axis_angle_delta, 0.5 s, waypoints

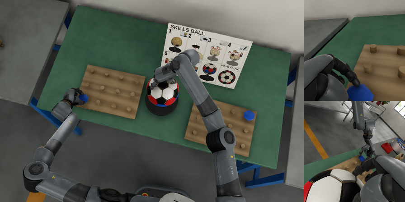R 639 92 1026, 1 1 -100, -30 95 0, 64, tips 16 -9 121, 29 101 124, 6 44 75, -13 40 67. L 579 510 827, 18 -37 -91, -84 -54 5, 20, tips 16 -21 124, 26 -71 125, 6 -45 63, -14 -43 56. Base. Camera 103 66 2334, 32 5 -95, 14 -99 0

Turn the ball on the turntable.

right position: -0.1 0.1 -0.5; rotation: -0.09 0.06 0.99 5.2; gripper: 6.3; thumb: -0.2 -0.3 0.0; index: -0.1 -0.9 0.2; middle: 0.0 0.0 0.0; ring: 0.0 0.1 0.0
left position: 0.1 0.1 -0.2; rotation: 0.10 0.97 -0.20 0.1; gripper: 0.5; thumb: 0.1 -1.2 -0.2; index: -0.1 1.1 -0.3; middle: 0.0 0.0 0.0; ring: 0.0 0.1 0.1
base: 0.0 0.0 0.0
